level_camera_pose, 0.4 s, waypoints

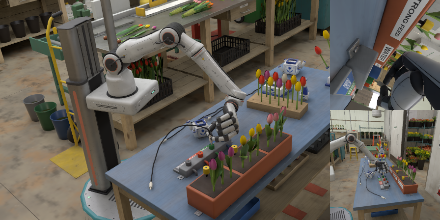R 91 903 1399, -86 18 -48, 48 -6 -87, 0, tips 26 53 154, 26 78 157, 9 64 88, -15 61 79, -31 59 72. Base. Camera 997, -5 47 88, 99 11 0
R523726600414518452548494413000t500500500i500500500m500500500r500500500l500500500 B500500500

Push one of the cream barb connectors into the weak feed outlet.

R523727600414518452548494413000t503514492i502490495m500501498r500502498l500501498
